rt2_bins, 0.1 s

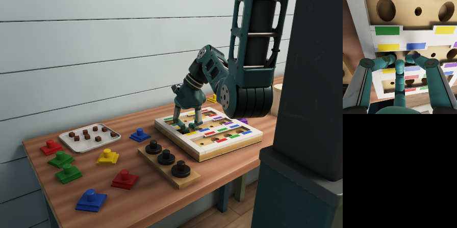R 381 -62 39, 2 -14 -99, -45 -88 12, 19, tips 0 -21 152, 19 11 153, 9 -5 135. Base. Camera -286 366 411, 82 -43 -37, -46 -89 0

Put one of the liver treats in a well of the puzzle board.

0 128 129 129 128 128 128 222 128 128 128 128 128 128 128 128 128 128 128 128
